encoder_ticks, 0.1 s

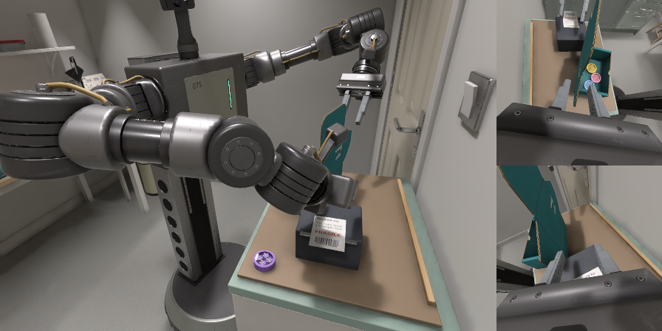R joints 104 45 -110 90 -26 43 -110, 595 -168 144, 1 84 -54, 100 -1 0, 56. L joints 107 35 -90 100 -55 30 -100, 541 78 209, 0 -67 -74, -100 1 0, 33. Torso joints 696. Base. Camera 736 -605 431, -56 69 -45, 80 59 -8
3229,2565,794,3070,1747,2538,800,56,3268,2451,1027,3183,1427,2384,915,33,696,0,0,2048

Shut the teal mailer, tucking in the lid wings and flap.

3229,2565,794,3071,1747,2538,800,56,3265,2449,1028,3186,1429,2378,918,33,696,0,0,2048
